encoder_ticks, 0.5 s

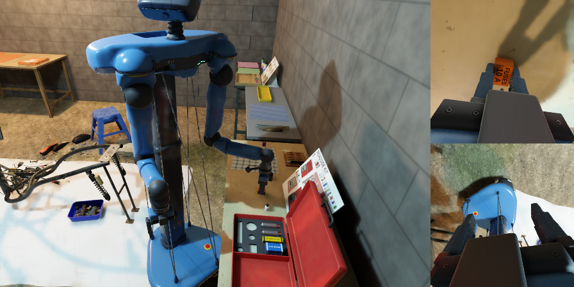R joints 18 -20 127 0 -106 2, 299 -285 95, 0 0 -100, -34 -94 0, 94. L joints 19 -12 108 0 -96 15, 350 306 24, 0 0 -100, 55 -83 0, 29. Torso joints 801. Base. Camera 1003 -642 980, -64 58 -51, 66 75 2
2252,1816,3496,2049,837,2071,94,2260,1909,3278,2046,961,2217,29,801,0,0,2048

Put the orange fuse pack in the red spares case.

2253,1816,3495,2049,837,2071,94,2235,1922,3369,2046,857,2214,21,801,0,0,2048
